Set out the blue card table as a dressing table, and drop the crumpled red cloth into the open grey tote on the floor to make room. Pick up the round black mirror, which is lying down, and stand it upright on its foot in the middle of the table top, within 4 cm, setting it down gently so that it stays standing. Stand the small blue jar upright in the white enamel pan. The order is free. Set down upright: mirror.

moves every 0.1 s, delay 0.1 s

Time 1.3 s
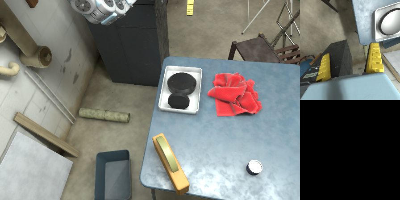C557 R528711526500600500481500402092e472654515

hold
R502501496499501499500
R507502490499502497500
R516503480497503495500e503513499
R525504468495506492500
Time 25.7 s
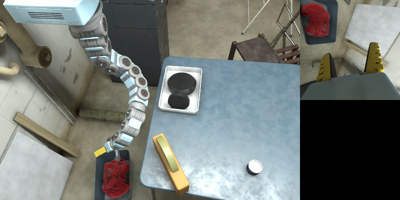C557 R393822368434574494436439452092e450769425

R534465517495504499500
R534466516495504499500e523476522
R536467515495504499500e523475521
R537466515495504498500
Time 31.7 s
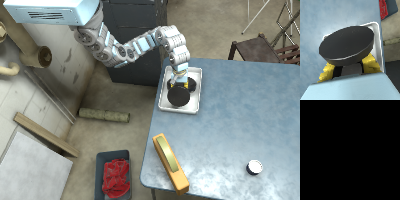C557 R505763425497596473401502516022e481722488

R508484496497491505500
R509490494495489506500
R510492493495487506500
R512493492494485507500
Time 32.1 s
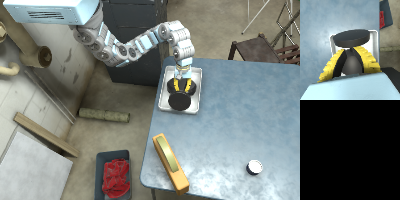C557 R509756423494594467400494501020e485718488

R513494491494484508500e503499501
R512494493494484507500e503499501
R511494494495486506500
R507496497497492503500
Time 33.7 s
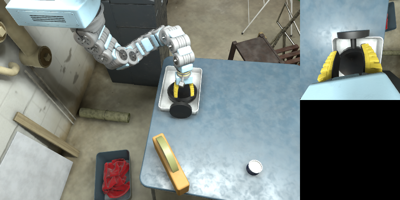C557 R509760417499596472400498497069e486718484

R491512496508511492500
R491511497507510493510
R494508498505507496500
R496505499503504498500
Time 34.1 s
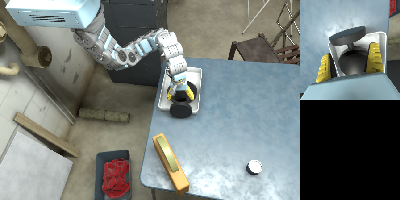C557 R506766415507598483401509514092e484717479

Re498506496
hold
R500500500500500500500
hold
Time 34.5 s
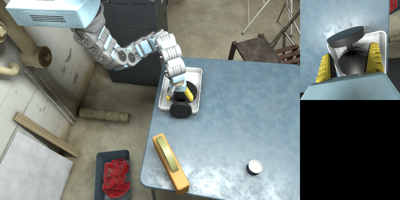C557 R505766415508598484402510516092e484719477

R500501500500500500489e498496500
R501505499
R501510498500500499468
R501517497499500499500e495522495
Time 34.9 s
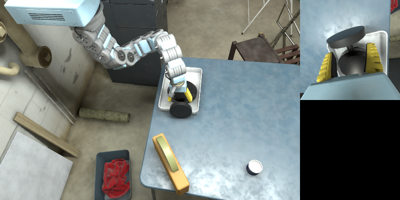C557 R505768414508598484402510516078e483718477

R502521497499500499481e494525495
R501520496e494517496
R502516496e495514496
R502512497500499499500e496512496
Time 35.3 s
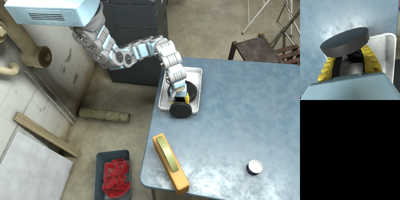C557 R506777413508598483402511516052e481726475

R500510498
R500507498
R500505499e499507497
Re499508498
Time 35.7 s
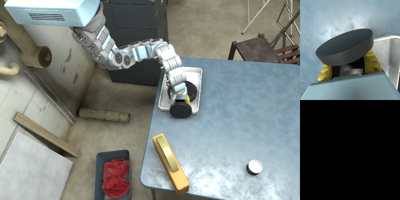C557 R506780412509598484402512515052e480730474

hold
hold
R501500499500500500460
R500500499500500500460
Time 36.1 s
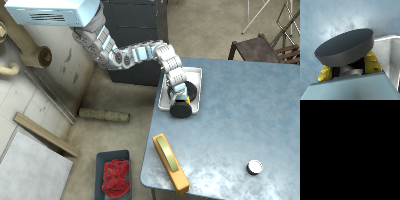C557 R506781412509598483402512515052e479732473

R500500500500500500460
R500500501500500500461
hold
hold
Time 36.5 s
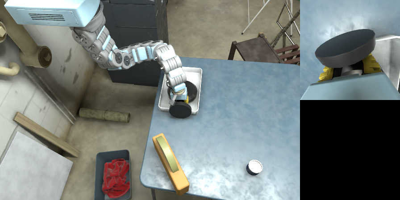C557 R506781412509598483402512515017e479732473

hold
hold
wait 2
R501498500
hold
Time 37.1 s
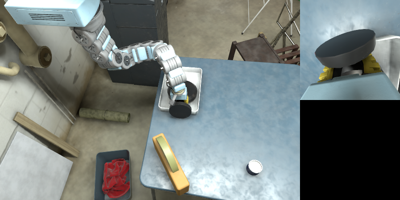C557 R506781412509598484402512515017e479732473

hold
hold
R501496500e499495500
R501492500e500494500
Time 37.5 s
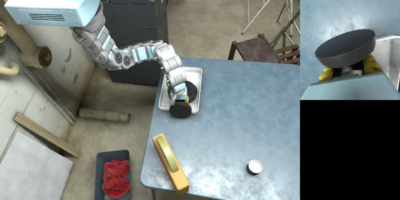C557 R506781412509598483402511515017e480732473

R501487499e503492500
R501483499e507485501
R502477499e509477503
R502473500e510478503
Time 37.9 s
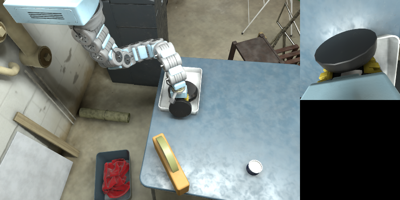C557 R506776412509598483402512515017e481728473

R501472500e511482498
R502472499
R501474499
R502476500
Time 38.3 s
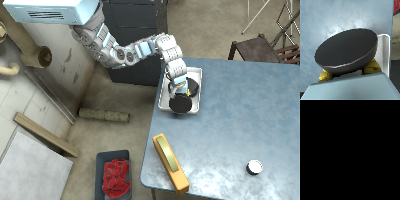C557 R507764412509598482402512515017e485720474

R502482500
R500489500
R500494500
R501497500501500500500
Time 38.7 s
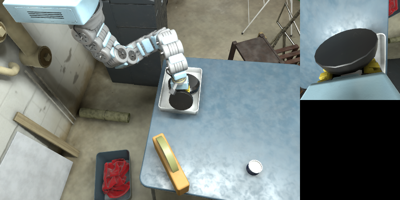C557 R507757412509598482402511515017e487712474

hold
hold
R500498501502500499500
hold
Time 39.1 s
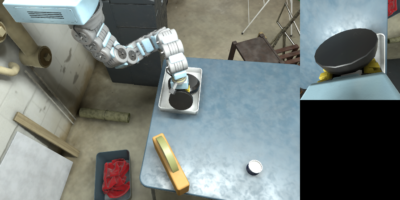C557 R507757412508598482402511515017e487712474

R502498500502499500500
R503497498501496500500
R506496497500492500500
R508495496498488501500
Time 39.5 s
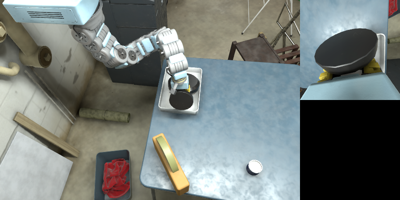C557 R508757411509598482401511512017e487712474

R510494495497485502500e505504498
R511494495497483502500e504501497
R512494495497483502500e504502496
R513493494497483501500e504505496
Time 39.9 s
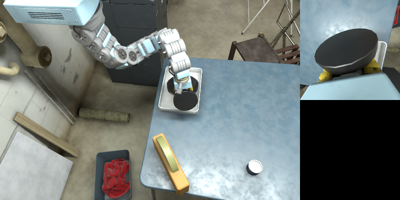C557 R512755409510597479401508490017e489713473

R512493494497483501500e503500495
R511494494497483502500e501496496
R511495495497482503500e502497497
R511494494497483502500e502496496
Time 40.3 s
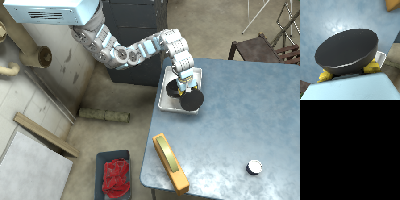C557 R517753407514596475407504463017e490713472

R512495494498483503500e503500494
R511496495498483503500
R511495495497483504500
R512497496497483505500
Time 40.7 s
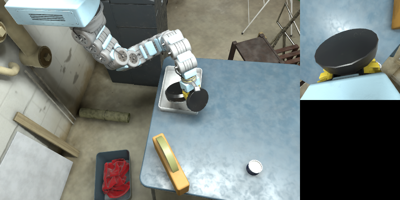C557 R522752404517595473421498439017e492713470

R511499496498484505500
R510499496498484505500
R510499496498484506500
R510500496498484507500
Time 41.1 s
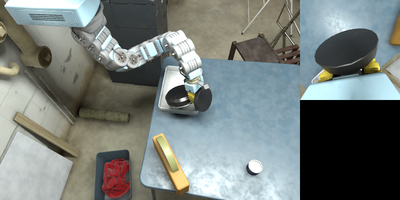C557 R527751403518594472440488421017e493713467

R511500496498483507500e507504490
R510501497498484508500e507504490
R510502498499485509500
R510503498499484509500
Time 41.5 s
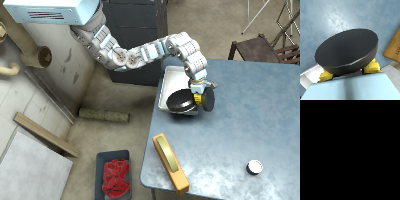C557 R532752401515595472463479409017e495715463

R510503497498484509500
R509503498498485509500
R510503498498485509500
R511503498498484510500
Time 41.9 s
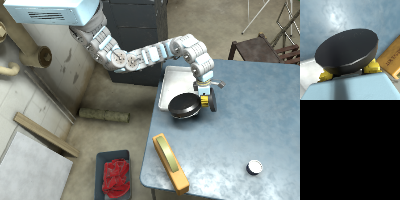C557 R536755400510595472489473404017e498716459

R510503497498484510500
R510503497498485509500
R510503497497485509500
R510503497497485510500
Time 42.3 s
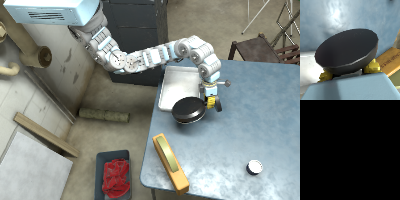C557 R540757399504595470517469406017e500717455

R510503498497485510500
R510503497497485510500
R510504497496486510500
R510504496495487510500
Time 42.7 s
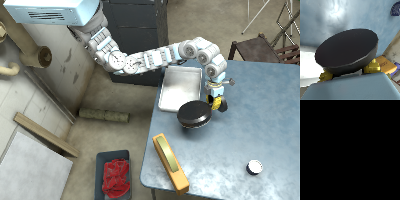C557 R545760398498594465543469415017e503718451

R510504497494487511500
R510503496494488510500
R510502495493488510500
R510503494492489510500
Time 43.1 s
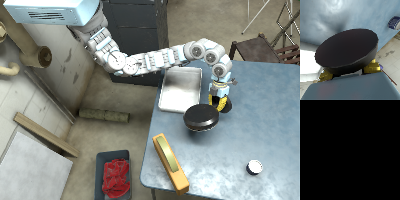C557 R549762396492590456564471429017e506719449

R511504495491489510500
R511504495490489510500
R511503494489490510500
R512502494488491509500
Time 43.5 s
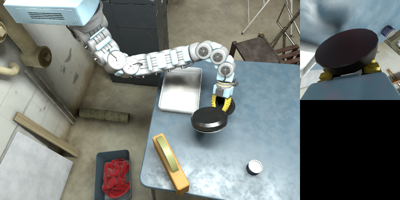C557 R553765394487581443579474445017e508721448

R512502494488491510500
R511503494487491510500
R511503493486491509500
R512502493486491509500
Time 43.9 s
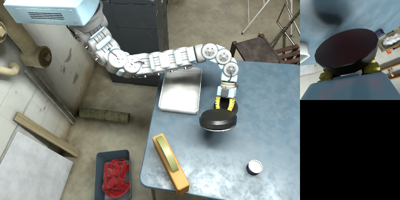C557 R558767391485568428590479461017e512722447

R512503494487492509500
R512503494487492509500
R512502494486491509500
R512503494486491509500
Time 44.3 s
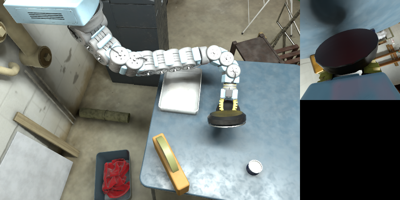C557 R563769388487549414596486477017e516724448

R512502494487492509500
R511501495489493507500e514504511
R509501497491494505500e510507511
R506500499494496503500e505508508
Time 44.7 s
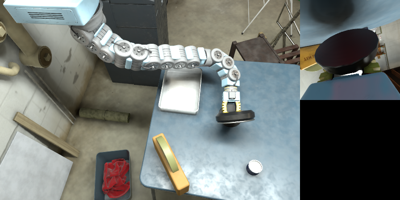C557 R568771385492531405600497491017e522725451

R504499500496498502500e502507506
Re501503503
hold
hold
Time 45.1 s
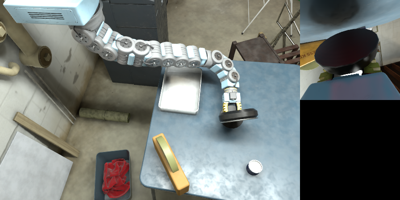C557 R569772384495525403600500495016e523728453

hold
R501501499500499500500
R502505498500498500500
R502509497499497500500
